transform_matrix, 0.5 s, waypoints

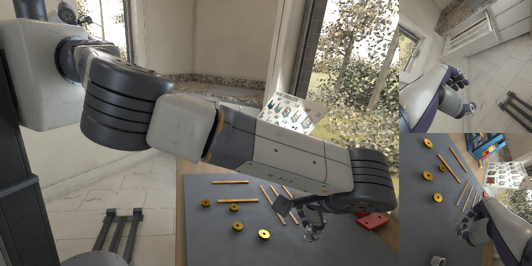R 127 -768 918, 16 -25 -96, 83 55 0, 6, tips 15 32 125, 15 63 125, 7 45 64, -10 42 58, -22 41 52. L 471 350 1220, 0 0 -100, -98 -20 0, 42, tips 15 -18 125, 21 -75 125, 4 -76 125, -12 -76 122, -27 -78 109. Base. Camera -301 -707 1258, 83 43 -35, 47 -88 4
right matrix: -0.527 0.834 0.161 0.127 0.797 0.551 -0.248 -0.768 -0.296 -0.002 -0.955 0.918; gripper: 0.006; thumb: 0.015 0.032 0.125; index: 0.015 0.063 0.125; middle: 0.007 0.045 0.064; ring: -0.010 0.042 0.058; little: -0.022 0.041 0.052
left matrix: 0.200 -0.980 -0.003 0.471 -0.980 -0.200 0.005 0.350 -0.005 0.002 -1.000 1.220; gripper: 0.042; thumb: 0.015 -0.018 0.125; index: 0.021 -0.075 0.125; middle: 0.004 -0.076 0.125; ring: -0.012 -0.076 0.122; little: -0.027 -0.078 0.109
base: 0.000 0.000 0.000

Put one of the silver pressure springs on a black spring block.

right matrix: -0.646 0.738 0.198 0.249 0.704 0.675 -0.218 -0.632 -0.295 -0.001 -0.956 0.965; gripper: 0.000; thumb: 0.016 0.041 0.123; index: 0.016 0.055 0.123; little: -0.021 0.041 0.052
left matrix: 0.200 -0.980 -0.003 0.471 -0.980 -0.200 0.004 0.350 -0.004 0.002 -1.000 1.219; gripper: 0.043; thumb: 0.016 -0.018 0.124; index: 0.021 -0.075 0.126
